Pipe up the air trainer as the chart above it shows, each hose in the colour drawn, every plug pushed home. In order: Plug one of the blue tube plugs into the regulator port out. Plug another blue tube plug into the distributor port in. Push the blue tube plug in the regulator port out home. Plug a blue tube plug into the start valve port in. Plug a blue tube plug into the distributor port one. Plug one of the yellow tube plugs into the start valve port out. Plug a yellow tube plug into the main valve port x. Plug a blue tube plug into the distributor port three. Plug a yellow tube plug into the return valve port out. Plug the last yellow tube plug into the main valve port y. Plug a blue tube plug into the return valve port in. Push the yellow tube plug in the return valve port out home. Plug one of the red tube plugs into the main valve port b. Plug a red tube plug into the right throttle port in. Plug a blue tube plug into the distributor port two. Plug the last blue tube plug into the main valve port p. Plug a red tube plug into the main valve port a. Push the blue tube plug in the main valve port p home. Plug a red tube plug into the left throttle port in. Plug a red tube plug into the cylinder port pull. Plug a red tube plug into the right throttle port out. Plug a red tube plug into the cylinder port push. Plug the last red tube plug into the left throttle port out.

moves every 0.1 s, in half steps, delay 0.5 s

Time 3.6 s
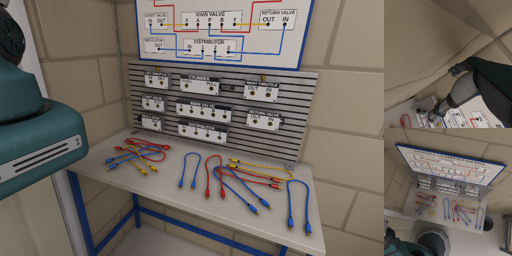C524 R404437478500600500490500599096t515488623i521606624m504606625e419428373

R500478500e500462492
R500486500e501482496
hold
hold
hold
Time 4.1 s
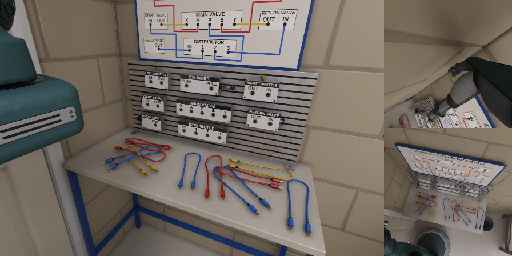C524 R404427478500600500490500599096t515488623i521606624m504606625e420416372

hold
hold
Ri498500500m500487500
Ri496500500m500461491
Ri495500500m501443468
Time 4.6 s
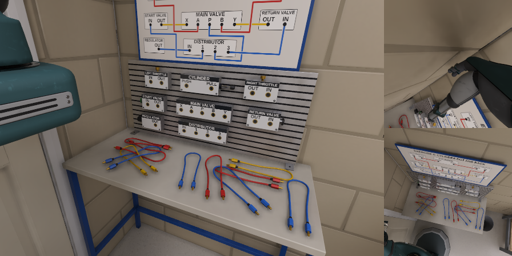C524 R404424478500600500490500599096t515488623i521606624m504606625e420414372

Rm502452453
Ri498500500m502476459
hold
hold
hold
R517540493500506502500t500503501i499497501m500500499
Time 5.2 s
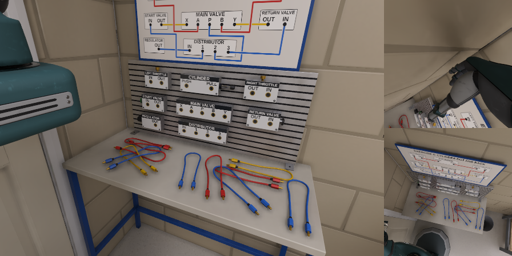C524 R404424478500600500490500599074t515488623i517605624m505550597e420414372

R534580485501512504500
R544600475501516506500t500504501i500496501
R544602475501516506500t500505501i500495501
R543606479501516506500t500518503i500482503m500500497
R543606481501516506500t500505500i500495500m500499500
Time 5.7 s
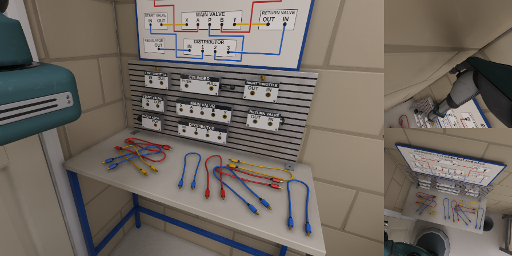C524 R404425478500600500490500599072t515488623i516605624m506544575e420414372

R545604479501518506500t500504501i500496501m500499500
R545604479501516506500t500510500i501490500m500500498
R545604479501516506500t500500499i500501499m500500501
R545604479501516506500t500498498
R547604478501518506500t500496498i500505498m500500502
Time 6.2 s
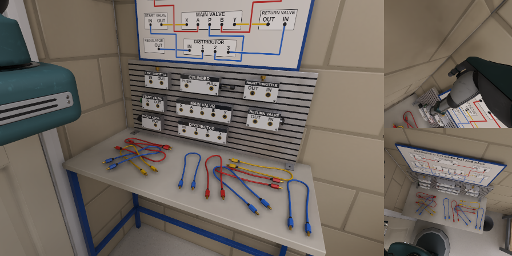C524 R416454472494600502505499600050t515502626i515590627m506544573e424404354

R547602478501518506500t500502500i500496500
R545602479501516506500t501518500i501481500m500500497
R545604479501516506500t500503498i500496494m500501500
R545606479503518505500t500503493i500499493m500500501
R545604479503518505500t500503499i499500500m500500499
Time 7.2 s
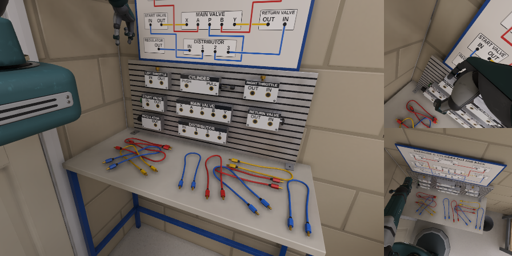C524 R437509462483598508536498593038t516510621i515583621m506544574e429406359

R546606476503518505500t501505492i501496493
R544606477503516505500t501505494i501496496
R544604477503518505500t500504497i500495499
R544604477503518505500t500505498
R546604476505518505500t500505499i500495500
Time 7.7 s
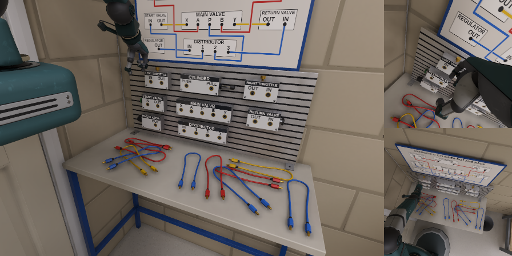C524 R448536457480597513551499586035t515512612i515581612m506544575e436415373

R545604479505518505500t501505500i501495500
R545604479503518505500i501495500
R544604477503518505500t501502500i501496500
R544604477505518505500t500502500i500496500
R539600480505514503500
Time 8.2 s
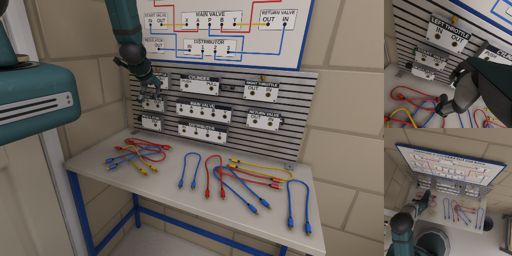C524 R458561452477596518562500578026t516518607i516574608m506544575e444428385

R529594484502510502500t500504500
R516586491502506502500
R507576496t501502499i501496499m500500499
R504548497t501502500i500499500m500499500
R504518497t501503499i501496499m500500499
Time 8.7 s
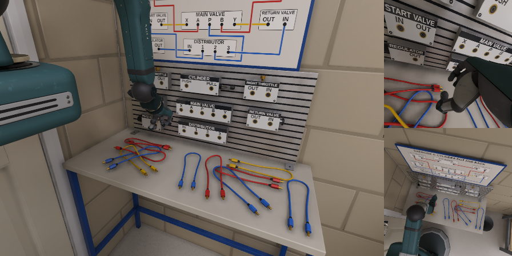C524 R469591446476594526575501566017t517523607i517567608m506544575e456456398

R504500497500500500500t500501500i500502500m500500501
R502498500
hold
R500502500
R500518500m500500499
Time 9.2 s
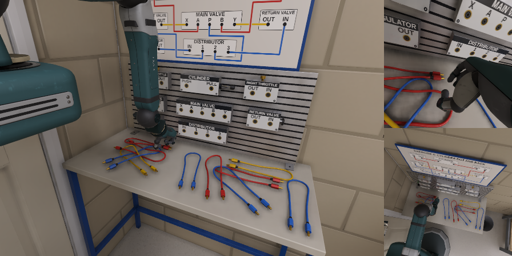C524 R471607445476593527577501564012t518527606i518565608m506543574e459471400

R500538500
R500544502
R500538500
R500528500
R500520500
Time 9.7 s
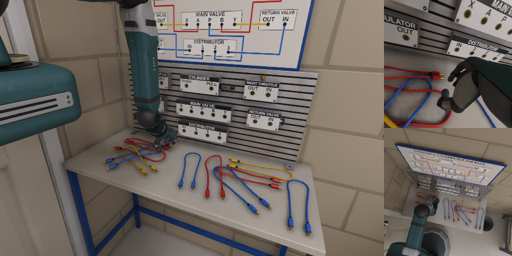C524 R471608445476593527577501564012t517528606i518567608m506544575e460472401

R502512500
hold
hold
Rt500504500i500496500
Rt500505500i500495500
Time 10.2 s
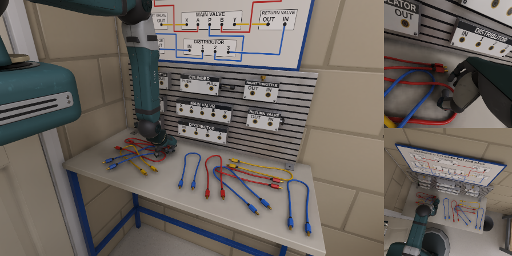C524 R471617445476593527577501564012t517528606i518567608m506544574e460481401

hold
Ri500495500
Ri500495500
Rt500501500
Rt500502500i500495500
Rt500503500i500495500
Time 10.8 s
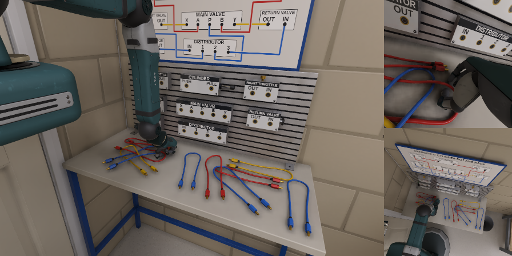C524 R471618445476593527577501564007t517531606i518563608m506544574e460482401

Rt500503500i500495500
Rt500503500i500495500
Rt500503500i501495499
Rt500504500i501495499
Ri500497499
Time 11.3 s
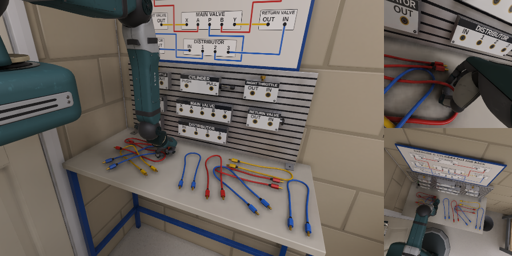C524 R471617445476593527577501564001t517534606i518557608m506543574e460482401

Rt501505497i501493496m500500499
Rt502512493i503488492m500500497
Rt502518488i504482487
Ri504483488m500500497
Rt502513493i503487492m500500497
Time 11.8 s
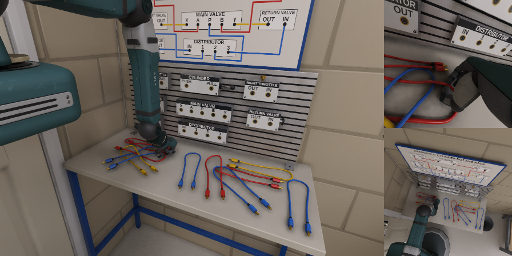C524 R471617445476593527577501564000t517536607i519553609m506543574e460482401

Rt501510495i502490494m500500497
Rm500500497
Rm500500497
R500498500m500500497
R502486498m500500497
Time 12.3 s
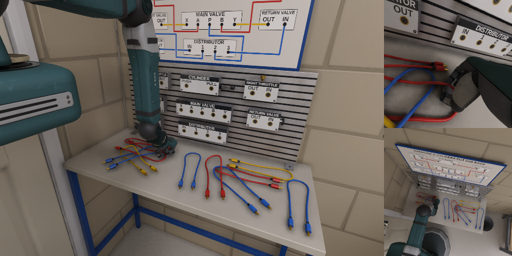C524 R471618445476593527577501564000t518537606i519552608m507544570e460482401

R505468495500502500500m500500497
R516448489500504500500m500501498
R528432478500508500500
R537422472500510500500t501511494i502489493m500501499
R541418469500512500500t501513493i502487492
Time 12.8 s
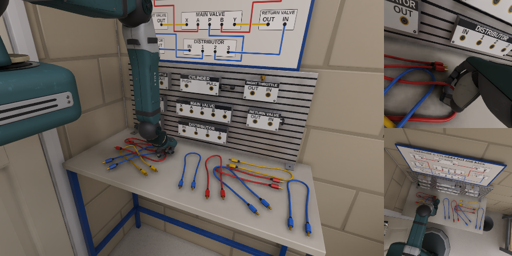C524 R471617445476593527577501564000t518536606i519552608m507544565e460481401

R541418469500512500500t502515491i503485490
R542418467500512500500t502517490i503483489
R540418466498512500500t503519488i504482487
R536416464498510500500t503521487i505480485
R525414460500510500500i504481485
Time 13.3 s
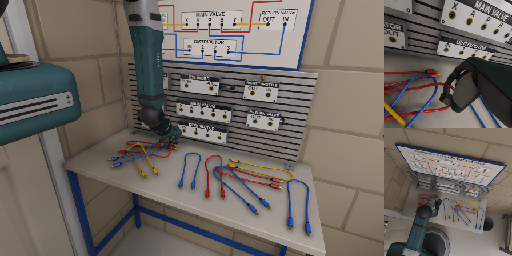C524 R479599440478593529581500558000t518536606i519552608m507545563e464463396

R514414456500508500500
R501414453500506500500
R492416451498506500500
R488416451i504481486
R487420454500504500500
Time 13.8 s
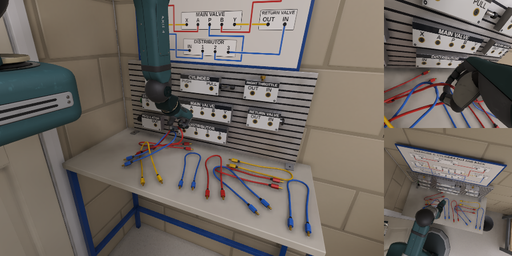C524 R488577430482593531587500550000t518537606i519552607m507545563e467442385

R492448469
R496480489
hold
hold
R500500500
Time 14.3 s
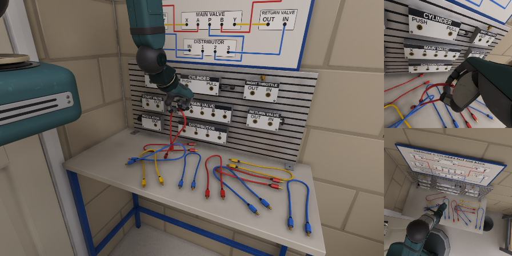C524 R487555418483593532589500545000t518537605i519552607m507545563e460421369

hold
hold
hold
hold
hold
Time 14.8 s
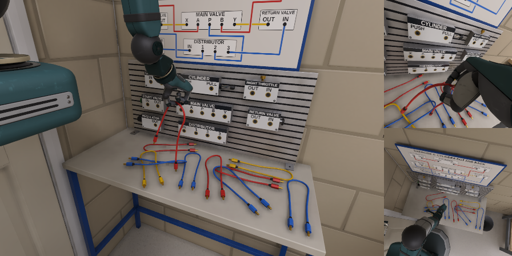C524 R486552416483593532589500545000t518537605i519552607m507545563e458419367

hold
hold
hold
hold
hold
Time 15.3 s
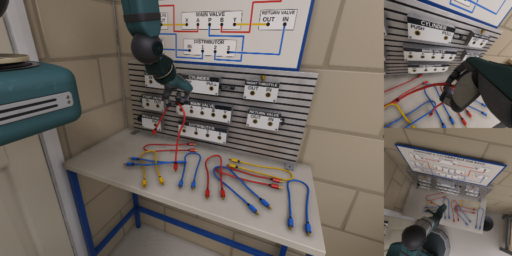C524 R486552416483593532589500545000t518537605i519552607m507545563e458419367

hold
hold
hold
hold
hold
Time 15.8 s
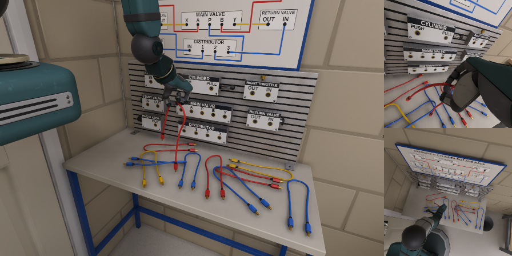C524 R486552416483593532589500545000t518537605i519552607m507545563e458419367

hold
hold
hold
hold
hold
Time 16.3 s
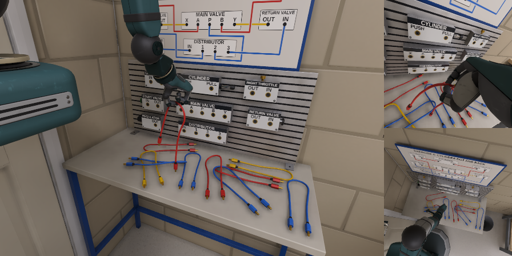C524 R486552416483593532589500545000t518537605i519552607m507545563e458419367

hold
hold
hold
hold
hold
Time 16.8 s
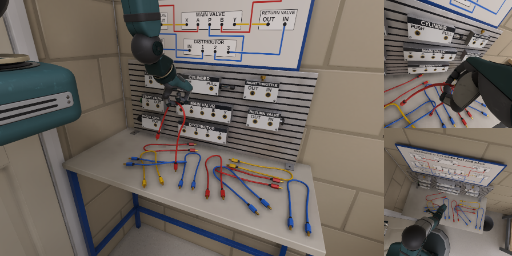C524 R486552416483593532589500545000t518537605i519552607m507545563e458419367

hold
hold
hold
hold
hold
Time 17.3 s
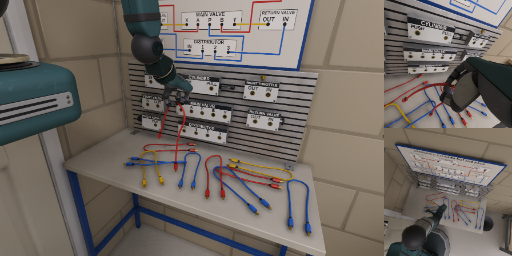C524 R486552416483593532589500545000t518537605i519552607m507545563e458419367

hold
hold
hold
hold
hold
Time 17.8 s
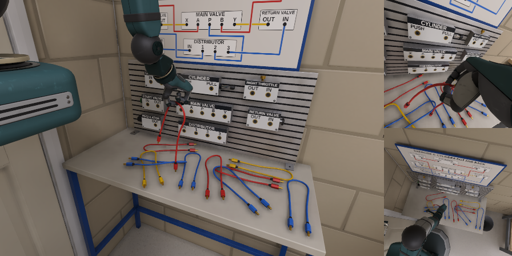C524 R486552416483593532589500545000t518537605i519552607m507545563e458419367

hold
hold
hold
hold
hold
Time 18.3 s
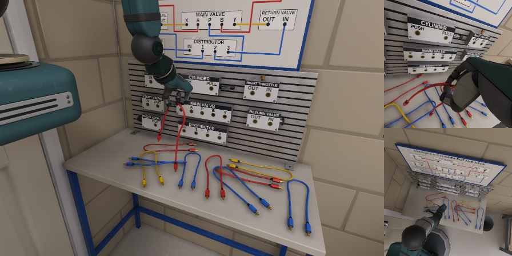C524 R486552416483593532589500545000t518537605i519552607m507545563e458419367

hold
hold
hold
hold
hold
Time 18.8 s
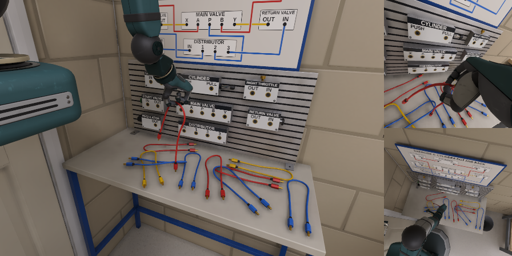C524 R486552416483593532589500545000t518537605i519552607m507545563e458419367

hold
hold
hold
hold
hold
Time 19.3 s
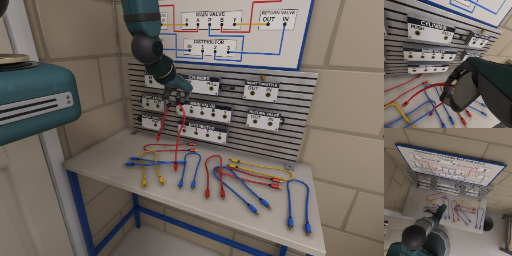C524 R486552416483593532589500545000t518537605i519552607m507545563e458419367

hold
hold
hold
hold
hold
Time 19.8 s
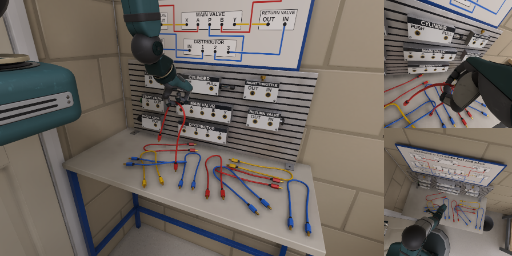C524 R486552416483593532589500545000t518537605i519552607m507545563e458419367

hold
hold
hold
hold
hold
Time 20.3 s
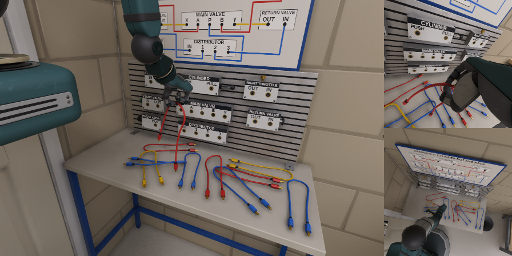C524 R486552416483593532589500545000t518537605i519552607m507545563e458419367

hold
hold
hold
hold
hold
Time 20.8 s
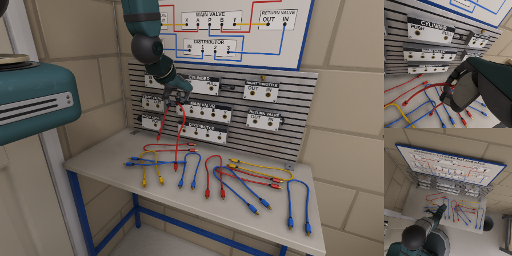C524 R486552416483593532589500545000t518537605i519552607m507545563e458419367

hold
hold
hold
hold
hold
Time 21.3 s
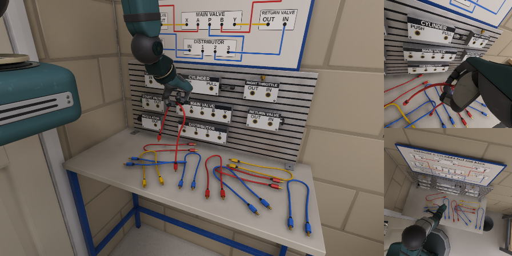C524 R486552416483593532589500545000t518537605i519552607m507545563e458419367

hold
R472468514498488498500
R444440525495476495500
R429436531492468491500
R427454533492464489500
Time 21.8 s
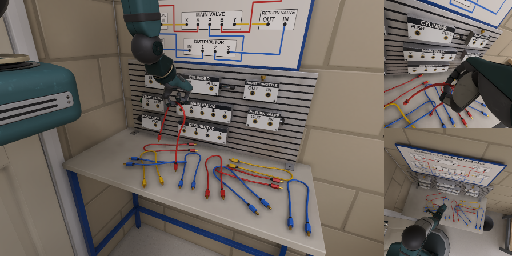C524 R486552416483593532589500545000t518537605i519552607m507545563e458419367

R432476536492464489500
R431492534492464489500
R431500534494464489500
R431502532494464489500
R433502532494464489500
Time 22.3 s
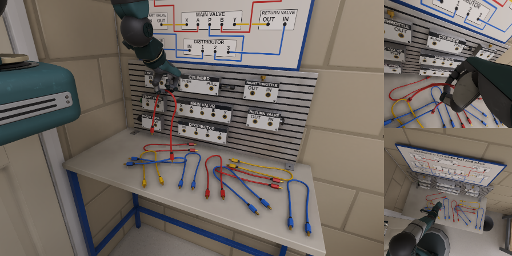C524 R476542421483595525580498560000t518537605i519552607m507545563e449412362

R433502532494464489500
R431502532496464489500
R431504530495464487500
R431504530495464487500
R431504530496464489500
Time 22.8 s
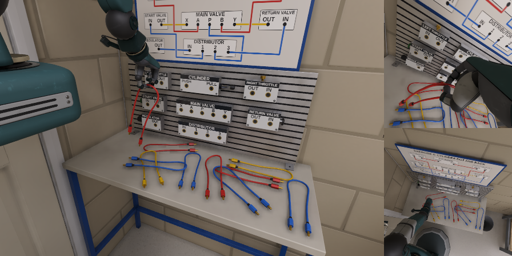C524 R458541429488599512553496584000t518537605i519552607m507545563e440410363

R431502530498464488500
R431502530497464486500
R429502531497464486500
R428504529497464486500
R428504529498466488500
